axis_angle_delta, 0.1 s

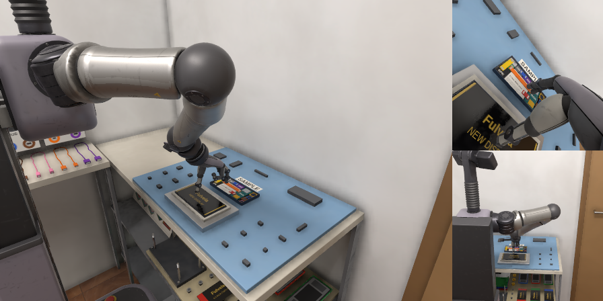R 370 -171 68, -1 0 -100, 100 0 -1, 81, tips 15 -9 104, 20 89 104, 6 89 105, -8 34 55. Base. Camera -28 -756 486, 56 72 -40, 78 -62 -2

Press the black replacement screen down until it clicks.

position: 0.4 1.2 3.6; rotation: -0.09 -1.00 -0.01 0.5; thumb: -0.1 -0.2 -0.1; index: 0.0 0.0 0.0; middle: 0.0 0.0 0.0; ring: 0.0 0.0 0.0
base: 0.0 0.0 0.0
